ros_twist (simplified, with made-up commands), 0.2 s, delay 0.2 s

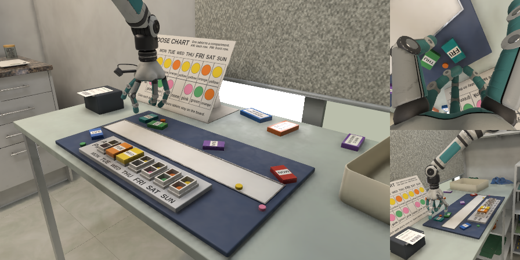R 667 341 71, 1 0 -100, 99 10 1, 63, tips 0 -66 147, 111 -36 130, 16 22 147, -15 22 147, 7 2 133. Base. Camera 151 -470 383, 61 69 -40, 75 -66 -1

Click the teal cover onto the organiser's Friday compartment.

twist: {linear: {x: 0.003, y: 0.002, z: -0.007}, angular: {x: 0.00, y: 0.00, z: 0.00}}
gripper: {position: 0.063}
thumb: {thumb_x: 0.000, thumb_y: 0.000, thumb_z: 0.000}
index: {index_x: 0.000, index_y: 0.000, index_z: 0.000}
middle: {middle_x: 0.000, middle_y: 0.000, middle_z: 0.000}
ring: {ring_x: 0.000, ring_y: 0.000, ring_z: 0.000}
little: {little_x: 0.000, little_y: 0.000, little_z: 0.000}
cmd_vel: {linear: {x: 0.000, y: 0.000}, angular: {z: 0.00}}
